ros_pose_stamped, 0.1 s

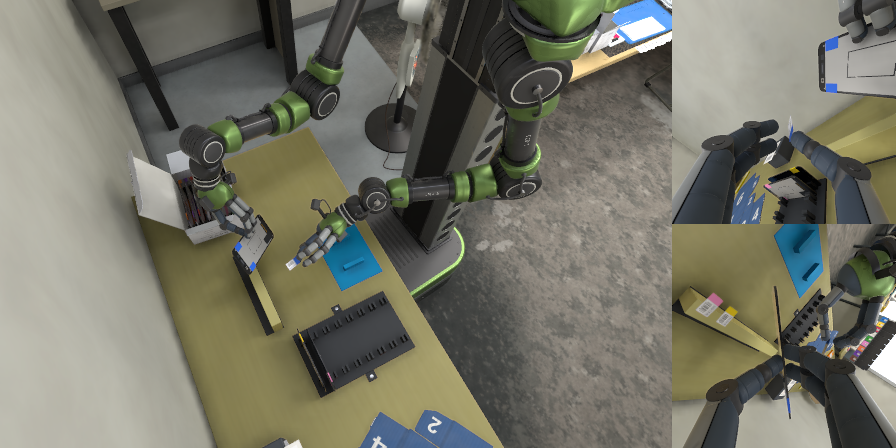R 593 18 997, -20 70 -68, -67 41 62, 0, tips 0 -8 144, 12 6 146, -12 6 146. L 513 149 987, 95 31 9, 25 -53 -81, 13, tips 0 16 145, 12 -14 147, -12 -14 147. Base. Camera 673 537 1963, -25 -38 -89, -84 55 0
right_pose: {position: {x: 0.5925, y: 0.0181, z: 0.9975}, orientation: {x: -0.375, y: 0.837, z: 0.395, w: 0.055}}
right_gripper: {position: 0.0000}
right_thumb: {thumb_x: 0.0000, thumb_y: -0.0075, thumb_z: 0.1443}
right_index: {index_x: 0.0115, index_y: 0.0062, index_z: 0.1461}
right_middle: {middle_x: -0.0115, middle_y: 0.0063, middle_z: 0.1460}
left_pose: {position: {x: 0.5131, y: 0.1487, z: 0.9872}, orientation: {x: -0.641, y: 0.208, z: -0.597, w: 0.435}}
left_gripper: {position: 0.0131}
left_thumb: {thumb_x: 0.0000, thumb_y: 0.0159, thumb_z: 0.1454}
left_index: {index_x: 0.0115, index_y: -0.0144, index_z: 0.1467}
left_middle: {middle_x: -0.0115, middle_y: -0.0142, middle_z: 0.1467}
base: {forward: 0.0000, left: 0.0000, turn_left: 0.000}

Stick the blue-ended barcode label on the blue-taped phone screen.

right_pose: {position: {x: 0.6009, y: 0.0341, z: 0.9889}, orientation: {x: -0.375, y: 0.835, z: 0.398, w: 0.057}}
right_thumb: {thumb_x: 0.0000, thumb_y: 0.0098, thumb_z: 0.1350}
right_index: {index_x: 0.0115, index_y: -0.0096, index_z: 0.1386}
right_middle: {middle_x: -0.0115, middle_y: -0.0106, middle_z: 0.1379}
left_pose: {position: {x: 0.4990, y: 0.1346, z: 1.0081}, orientation: {x: -0.661, y: 0.135, z: -0.612, w: 0.412}}
left_gripper: {position: 0.0135}
left_thumb: {thumb_x: 0.0000, thumb_y: 0.0160, thumb_z: 0.1455}
left_index: {index_x: 0.0115, index_y: -0.0148, index_z: 0.1467}
left_middle: {middle_x: -0.0115, middle_y: -0.0143, middle_z: 0.1466}
base: {forward: 0.0000, left: -0.0002, turn_left: 0.000}
